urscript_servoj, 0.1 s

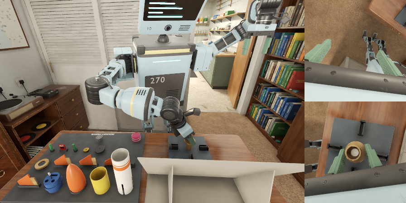R joints 95 26 -96 92 -80 56 -35, 469 -2 76, -4 50 -87, 100 10 1, 45. L joints 3 118 42 106 -53 109 -145, 317 392 420, 0 0 -100, 0 -100 0, 110. Torso joints 500. Base. Camera 910 -275 521, -87 20 -45, 23 97 -2
servoj([1.6655, 0.4594, -1.6741, 1.6101, -1.3931, 0.9692, -0.6145]) # right
rq_move(150) # right
servoj([0.0471, 2.0647, 0.7332, 1.8432, -0.9173, 1.8980, -2.5320]) # left
rq_move(0) # left
set_torso([0.500])
set_base([0.000, 0.000, 0.0000])

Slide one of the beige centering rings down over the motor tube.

servoj([1.6182, 0.4523, -1.6911, 1.5835, -1.4228, 0.9346, -0.6380]) # right
rq_move(168) # right
